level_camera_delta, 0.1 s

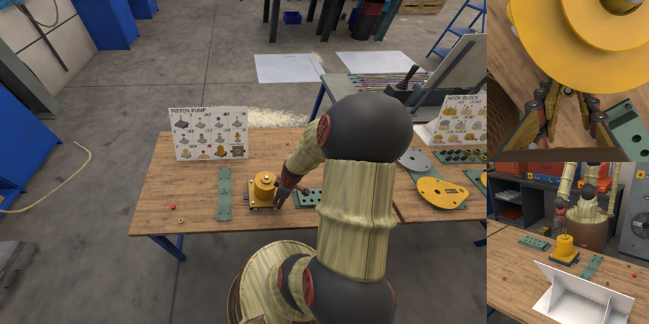R 168 824 410, -5 100 5, 45 -2 90, 25. Base. Camera 1734, 0 79 61, 100 0 0

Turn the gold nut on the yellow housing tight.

R500500500503446498500 B500500500
